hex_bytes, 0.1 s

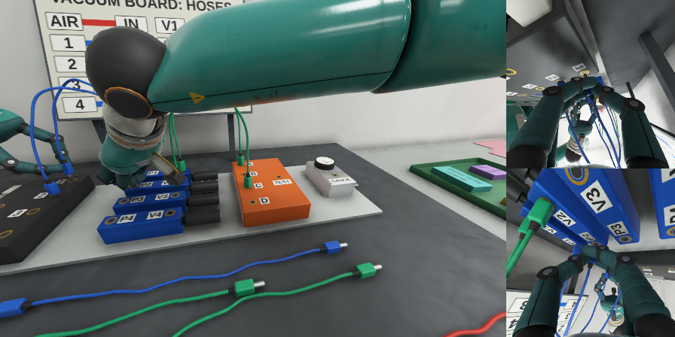R -223 171 293, -52 71 48, -43 26 -86, 0, tips 0 -8 145, 12 -3 143, -12 13 147. L -390 167 322, 71 70 7, 15 -25 96, 0, tips 0 9 145, 12 1 143, -12 -12 146. Base. Head 0 29. Camera 246, 0 48 88, 100 0 0

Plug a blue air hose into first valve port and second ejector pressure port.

803805804800800800FFF8008008008008008008008008008137F7817800800800FFF800800800800800800800800800800800800800800
